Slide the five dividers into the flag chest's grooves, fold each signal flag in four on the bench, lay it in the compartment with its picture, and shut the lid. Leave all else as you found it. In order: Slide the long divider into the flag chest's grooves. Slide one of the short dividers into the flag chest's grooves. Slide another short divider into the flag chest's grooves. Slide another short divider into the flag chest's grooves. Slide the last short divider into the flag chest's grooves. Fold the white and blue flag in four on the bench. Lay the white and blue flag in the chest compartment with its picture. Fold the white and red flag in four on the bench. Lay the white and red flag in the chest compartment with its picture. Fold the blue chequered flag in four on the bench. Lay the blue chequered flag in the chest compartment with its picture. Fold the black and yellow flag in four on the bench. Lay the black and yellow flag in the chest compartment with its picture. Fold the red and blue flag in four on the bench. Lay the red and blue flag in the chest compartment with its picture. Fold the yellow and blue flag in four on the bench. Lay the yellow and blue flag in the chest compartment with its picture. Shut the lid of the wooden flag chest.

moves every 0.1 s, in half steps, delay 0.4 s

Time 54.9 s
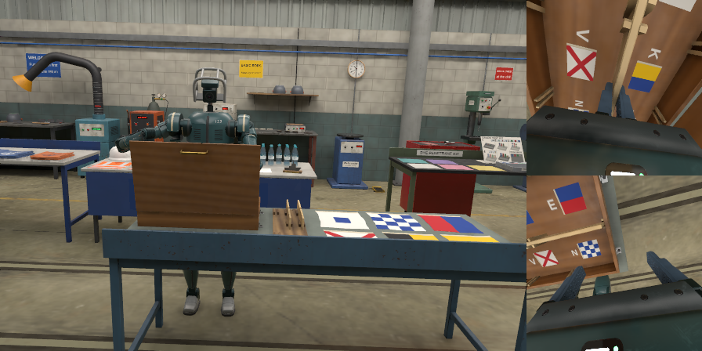C512 R345617779500600500400500499110e293585829 L424649767500600500500500400009e489606801

L498508499
L498510499
L500510500
L500510500
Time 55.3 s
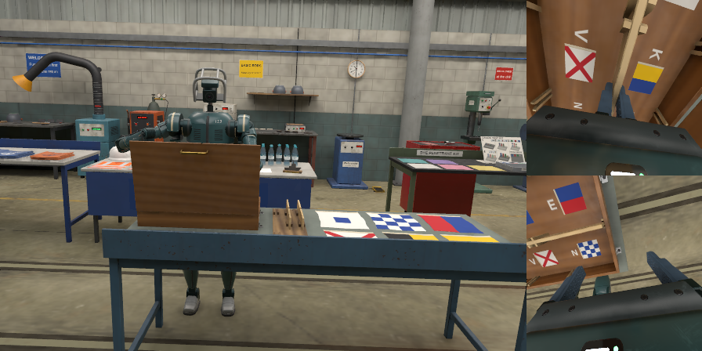C512 R345617779500600500400500499110e293585829 L424651767500600500500500400009e489607801

L500508500
L500508500
L500510500
L500510500
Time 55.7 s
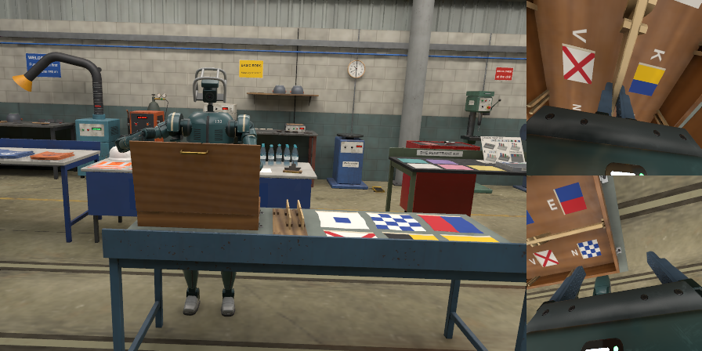C512 R345617779500600500400500499110e294585829 L424653767500600500500500400009e489608802

L500510500
L500510500
L500508500
L500508500
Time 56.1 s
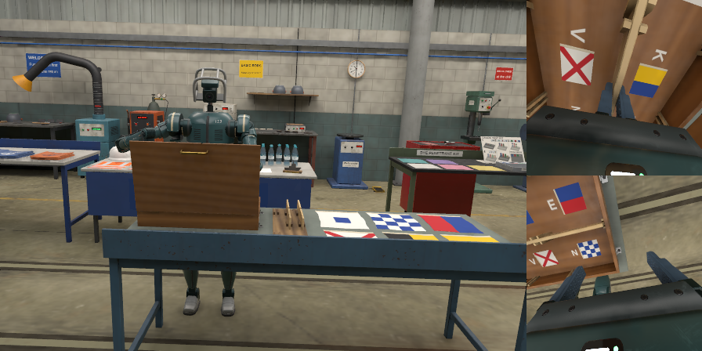C512 R345617779500600500400500499110e293585829 L424655767500600500500500400009e489608802

L500510500
L500510500
L500508500
L500508500
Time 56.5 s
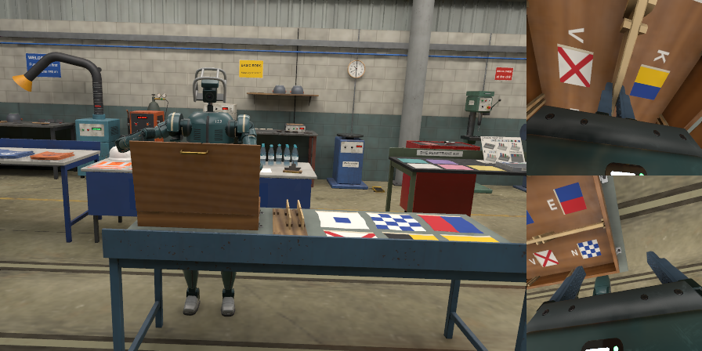C512 R345617779500600500400500499110e293585829 L424658767500600500500500400009e489609803

L500510500
L500510500
L500510500
L500510500
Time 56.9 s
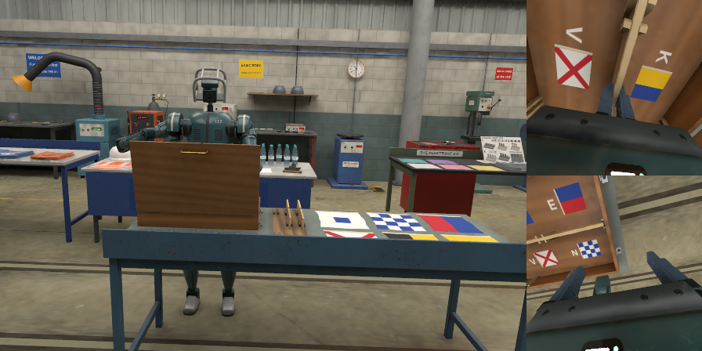C512 R345617779500600500400500499110e293585829 L424660767500600500500500400009e489610804

L500508500
L500508500
L500508500
L500510500
